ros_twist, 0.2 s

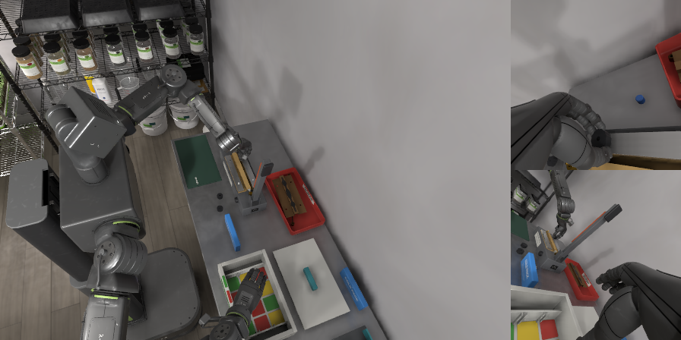R 366 -341 1041, 31 33 -89, 61 65 45, 81, tips 13 -11 103, 18 89 104, 3 89 105, -11 90 102, -24 88 86. L 552 208 935, 0 0 -100, -82 -57 0, 20, tips 13 -22 104, 20 -54 106, 6 -55 106, -8 -34 55, -18 -33 50. Base. Camera 232 -575 1978, 26 54 -80, 93 -35 7

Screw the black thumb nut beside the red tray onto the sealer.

right_twist: {linear: {x: -0.001, y: 0.002, z: 0.001}, angular: {x: 0.00, y: 0.00, z: 0.00}}
right_gripper: {position: 0.081}
right_thumb: {thumb_x: 0.000, thumb_y: 0.000, thumb_z: 0.000}
right_index: {index_x: 0.000, index_y: 0.000, index_z: 0.000}
right_middle: {middle_x: 0.000, middle_y: 0.000, middle_z: 0.000}
right_ring: {ring_x: 0.000, ring_y: 0.000, ring_z: 0.000}
right_little: {little_x: 0.000, little_y: 0.000, little_z: 0.000}
left_twist: {linear: {x: -0.002, y: 0.002, z: 0.001}, angular: {x: 0.00, y: 0.00, z: 0.00}}
left_gripper: {position: 0.005}
left_thumb: {thumb_x: -0.001, thumb_y: 0.014, thumb_z: -0.006}
left_index: {index_x: 0.001, index_y: 0.004, index_z: 0.001}
left_middle: {middle_x: 0.001, middle_y: 0.003, middle_z: -0.001}
left_ring: {ring_x: 0.000, ring_y: 0.000, ring_z: 0.000}
left_little: {little_x: 0.000, little_y: 0.000, little_z: 0.000}
cmd_vel: {linear: {x: 0.000, y: 0.000}, angular: {z: 0.00}}
